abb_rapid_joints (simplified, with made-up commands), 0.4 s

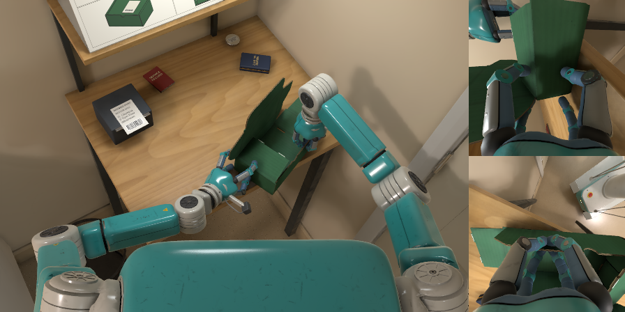R joints 53 21 -35 70 44 -106 -64, 530 -191 914, -3 -7 -100, -19 98 -6, 2, tips 0 -7 123, 6 0 123, 0 9 122, -7 0 122. L joints 33 27 -68 103 -24 -38 116, 465 -12 910, 75 -59 -30, -61 -43 -67, 61, tips 0 37 123, 41 0 124, 0 -38 123, -38 0 123. Torso joints 524. Base. Camera -149 93 2031, 50 -7 -87, -3 -100 6
T_ROB_R: MoveAbsJ [52.8,21.1,-34.8,69.7,44.2,-106.1,-63.7], v10, fine, tool0;
T_ROB_R: g_MoveTo 2.2;
T_ROB_R: Set_thumb [0.0,-7.0,122.6];
T_ROB_R: Set_index [6.4,0.0,122.6];
T_ROB_R: Set_middle [0.0,8.6,122.0];
T_ROB_R: Set_ring [-7.0,0.0,121.7];
T_ROB_L: MoveAbsJ [32.7,27.3,-67.8,103.0,-24.3,-38.3,115.9], v10, fine, tool0;
T_ROB_L: g_MoveTo 61.3;
T_ROB_L: Set_thumb [0.0,37.2,123.3];
T_ROB_L: Set_index [41.0,0.0,123.5];
T_ROB_L: Set_middle [0.0,-37.6,123.1];
T_ROB_L: Set_ring [-37.9,0.0,122.9];
Set_torso [523.8];
Set_base [0.0,0.0,0.0];

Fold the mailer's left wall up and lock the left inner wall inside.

T_ROB_R: MoveAbsJ [52.5,21.0,-35.2,69.3,44.1,-105.9,-63.9], v10, fine, tool0;
T_ROB_R: g_MoveTo 0.0;
T_ROB_R: Set_thumb [0.0,17.6,103.3];
T_ROB_R: Set_index [-26.6,0.0,92.6];
T_ROB_R: Set_middle [0.0,-23.4,93.1];
T_ROB_R: Set_ring [23.4,0.0,94.0];
T_ROB_L: MoveAbsJ [30.3,23.3,-67.0,103.9,-26.2,-48.5,114.2], v40, fine, tool0;
T_ROB_L: g_MoveTo 59.9;
T_ROB_L: Set_thumb [0.0,37.7,123.8];
T_ROB_L: Set_index [27.5,0.0,121.0];
T_ROB_L: Set_middle [0.0,-35.0,122.5];
T_ROB_L: Set_ring [-38.0,0.0,122.9];
